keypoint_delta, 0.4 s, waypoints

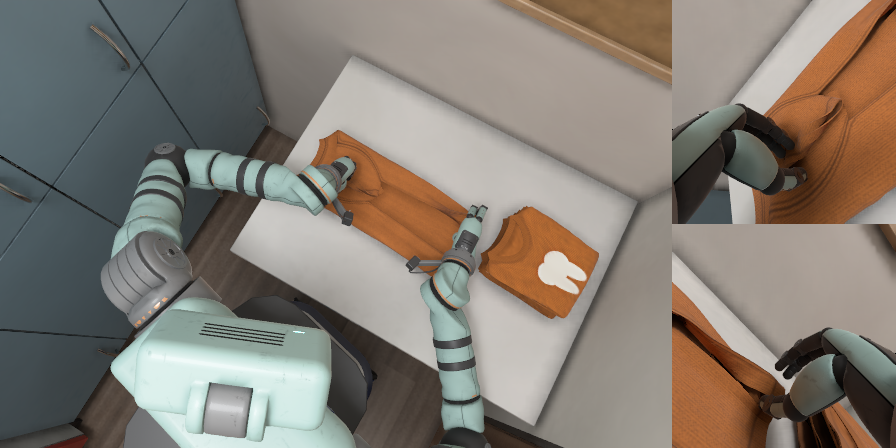R 278 1107 271, 27 84 47, 41 -55 73, 31, tips 13 18 104, 18 61 105, 4 61 105. L 14 1118 358, -2 100 -3, -50 -4 -86, 23, tips 13 -22 104, 18 -57 105, 3 -57 105. Base. Camera 1146, 0 97 23, 100 0 0

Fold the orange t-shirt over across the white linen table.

R503457496476514451465540459t500500500i500500500m500501500 L493496482480487468477500457t500500500i500500500m500500500 B500500500
